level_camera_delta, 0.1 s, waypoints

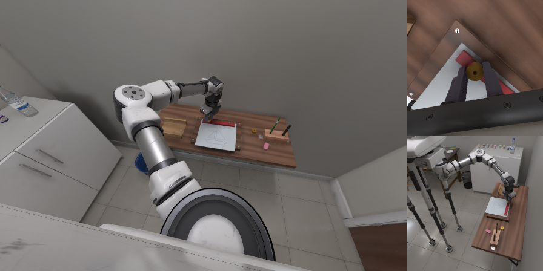R 30 564 563, -8 99 9, 73 0 68, 26. Base. Camera 626, 0 79 61, 100 0 0

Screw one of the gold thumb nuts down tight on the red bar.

R500502500500500501474 B500500500
